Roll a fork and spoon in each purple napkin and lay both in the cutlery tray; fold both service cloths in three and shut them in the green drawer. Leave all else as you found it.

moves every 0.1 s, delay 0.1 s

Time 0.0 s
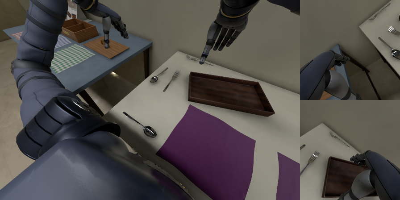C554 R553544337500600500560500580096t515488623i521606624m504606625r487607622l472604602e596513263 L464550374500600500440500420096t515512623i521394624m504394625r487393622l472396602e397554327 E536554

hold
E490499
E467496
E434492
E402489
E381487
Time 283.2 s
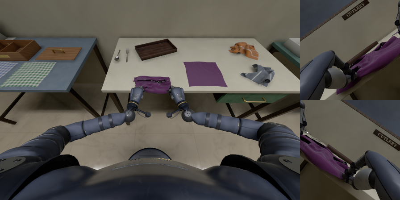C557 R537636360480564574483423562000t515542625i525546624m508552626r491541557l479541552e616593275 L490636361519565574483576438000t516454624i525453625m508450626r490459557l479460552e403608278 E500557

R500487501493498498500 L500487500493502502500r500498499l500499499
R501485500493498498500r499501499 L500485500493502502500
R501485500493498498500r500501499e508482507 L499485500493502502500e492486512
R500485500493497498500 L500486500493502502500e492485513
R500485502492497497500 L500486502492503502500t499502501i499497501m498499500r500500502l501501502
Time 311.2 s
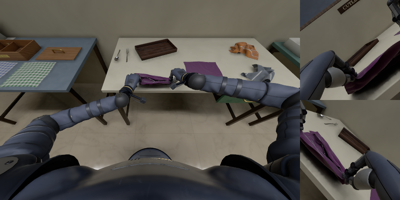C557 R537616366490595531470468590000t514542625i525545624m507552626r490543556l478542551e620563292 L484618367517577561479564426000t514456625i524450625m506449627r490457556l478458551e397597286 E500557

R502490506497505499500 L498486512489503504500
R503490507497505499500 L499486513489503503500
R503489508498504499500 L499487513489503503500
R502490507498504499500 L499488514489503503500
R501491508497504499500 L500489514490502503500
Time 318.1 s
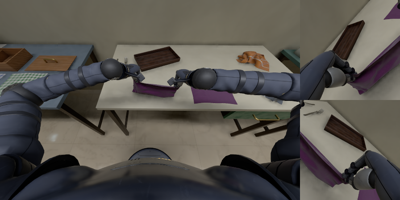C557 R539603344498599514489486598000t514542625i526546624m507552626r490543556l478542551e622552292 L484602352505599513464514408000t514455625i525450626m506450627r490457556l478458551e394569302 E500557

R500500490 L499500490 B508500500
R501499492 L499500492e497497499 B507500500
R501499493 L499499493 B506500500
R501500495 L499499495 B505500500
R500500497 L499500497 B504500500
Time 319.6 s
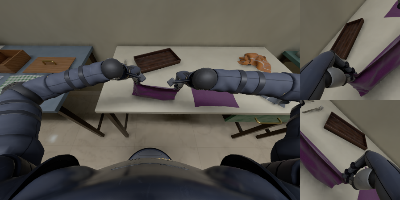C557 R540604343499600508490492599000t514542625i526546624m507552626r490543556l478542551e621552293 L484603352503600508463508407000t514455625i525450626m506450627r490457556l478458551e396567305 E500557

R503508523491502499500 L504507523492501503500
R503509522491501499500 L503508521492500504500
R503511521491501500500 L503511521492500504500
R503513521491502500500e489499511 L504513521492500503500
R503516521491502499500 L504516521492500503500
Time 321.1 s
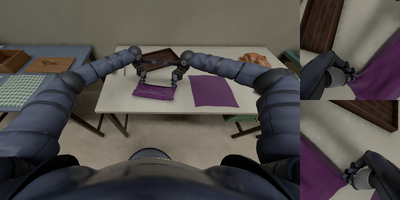C557 R544629366501591459497541591000t514542624i526546624m507552627r490543556l478542551e602560308 L488629374485592463466460415000t514455625i525450626m506450627r490457556l478458551e427570318 E500557

R501505500
hold
hold
hold
R500500501t504529486 L500500501t504469486
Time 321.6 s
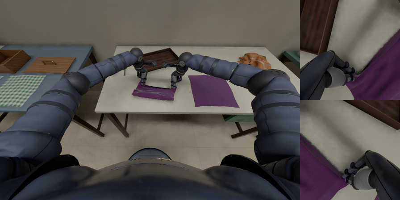C557 R544632366502590456497544590000t514542624i526546624m507552627r490543556l478542551e600561309 L488632374484590459466456416000t514455625i525449626m506450627r490457556l478458551e430571319 E500557

Rt503520491i496495498m498489494r500499502l500499501 L500499502t503479491i496511495m499510493r500501502l500501501
R500499502t501503497i498506500m499501497r500498506l500499503 L500499502t501499498i499495501m500498497r500501503l501502505
R501499503t501490500i499514501m500509499l501498507 L500499502t501512499i500490500m502488499r500502508l501503506
R501499503t501488500i499515500m501510499e499497501 L500499503t502515500i500488501m502488499r500502507l501502506
R500499504t501493501i499508500m500504500r500500502e498495502 L501499504t500508501i499498499m502498500
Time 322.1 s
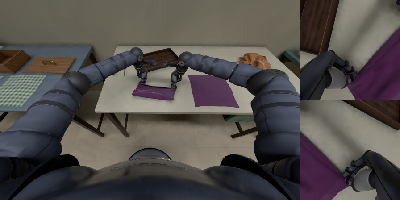C557 R544632367502590456497544590000t514541623i524553625m506555625r490541561l478540555e600561310 L488632375484590459467456416000t515457624i524444626m505445626r490458560l478460555e430571319 E500557

R500500507502499501500t500492500i499508500m500506500r500500502l500500502 L502500507502501499500t500508500i499495499m500495499r500500502
R501500508504499501500t500495500i500504500r500500502l500500502 L503500509503500499500t500506500i499496499m500496500r500500502l500500501
R502499508505500500500t500496500r500500502 L503499509504500499500t500505500
R502498507505501500500t500496500i500503500m500504500r500500502 L502498508505500498500t500503500i500497500m500497500
R500494503505500500500t500491500i500509500m500509500 L499494504505500498500t500504500i500495500m500495500
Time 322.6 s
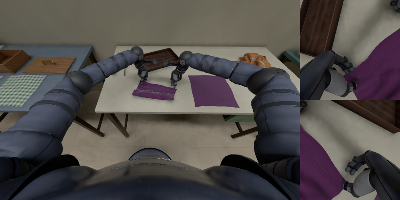C557 R545632371502592460496540592021t515528624i523565625m506565625r490541564l478539560e600560310 L489632379485592463466460415021t515471624i523435625m506435625r490460566l478461559e433570319 E500557

R499487500505500500500 L498489500505500498500t500504500
R498480498505500500500 L496481497505500498500
R498475497505500500500 L494476497505500498500
R498476497505500501500 L493476497505500498500
R498481498505500501500t500496500i500504500m500504500 L492478497504500498500t500504500i500497500m500497500e482491497
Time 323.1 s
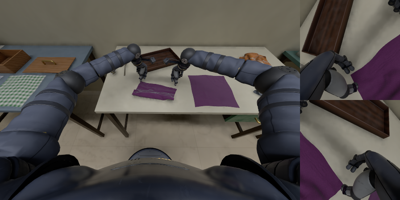C557 R544624371501595469497531595039t515520624i524574625m506574625r490541565l479539560e603557308 L488624380488595472464470412030t515475624i523431625m506431625r490460566l478461559e425569318 E500557

R497487498505500500500t500488500i500512500m500512500 L490483497505501498500t500507500i500493500m500493500e479492495
R497491496506501500500t500484500i500515500m500515500 L487487496506503497500
R497493495506501500500 L482488495506503496500
R497494495505501500500 L478487494507503496500
R496495494505501500500 L474489494507503497500
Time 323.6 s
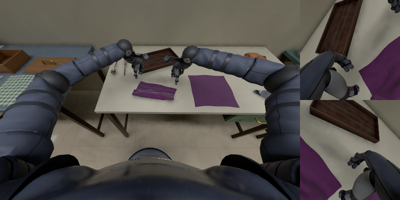C557 R543616370501598480497520598068t515505624i524589625m506589625r490541565l479539560e607554306 L481615379493598483460482410043t515482624i523424625m507424625r490460566l478461559e412566314 E500557

R497495493506500500500 L471490494506503497500
R497496492506500500500 L468491493506503497500
R496497491505501500500e504497497 L464491492507503497500
R496497491505501500500 L460493492506503497500
R495497490505501500500 L458495492506503496500
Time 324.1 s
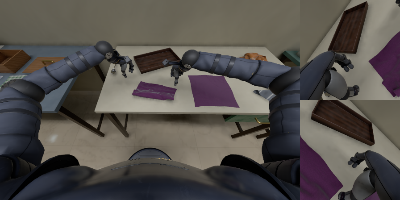C557 R541614366500600491499509600072t515503624i524590625m506590625r490541565l479539560e609554304 L465609376498600497454497411043t515482624i523424625m507424625r490460566l478461559e393566303 E500557

R495499489505501500500 L455496491507503496500
R496500490505500500500 L457497491506503497500e470493465
R498500494503500500500 L473499494
L492499499501500500500
L501500501
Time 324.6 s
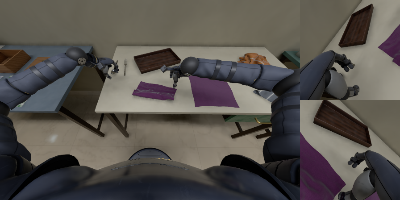C557 R539613362500600500500500600072t515503624i524590625m506590625r490541565l479539560e612555302 L444607372504600507450509414043t515482624i523424625m506424625r490460566l478461559e378563287 E500557

hold
hold
R499499499
R499499499
R499498499 L500500499
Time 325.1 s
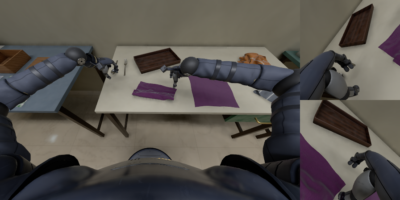C557 R539613362500600499500501600072t515503624i524590625m506590625r490541565l479539560e611555302 L444607372504600508450509414043t515482624i523424625m506424625r490460566l478461559e378563286 E500557

hold
hold
hold
R480502494501502500500t500498500i500503500m500503500
R461503488501504500500e472505521
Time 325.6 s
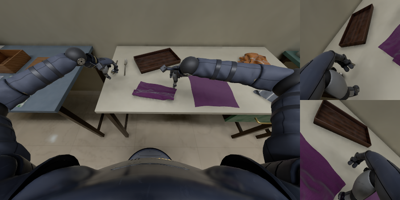C557 R538613362500600500501500600072t515503624i524590625m506590625r490541566l479539560e611554302 L443607372504600508450509414043t515482624i523424625m506424625r490460566l478461559e378563286 E500557

R456505486501505500500m500502500e466506523
R459506487501505500500e466507520
R463507487501505500500 L500499500
R468508489501505500500
R474509491501505500500
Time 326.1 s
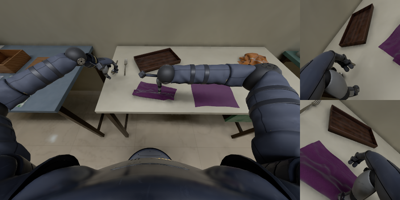C557 R515616355500600502510498599076t515501624i524593625m506592625r490541566l479539560e594558313 L443607372504600508450509414043t515482624i523424625m506424625r490460566l478461559e378563286 E500557

R478509493501505500500
R484510494501505500500
R491511496501504500500
R496512499e491503502
R499514500500501500500e496505500
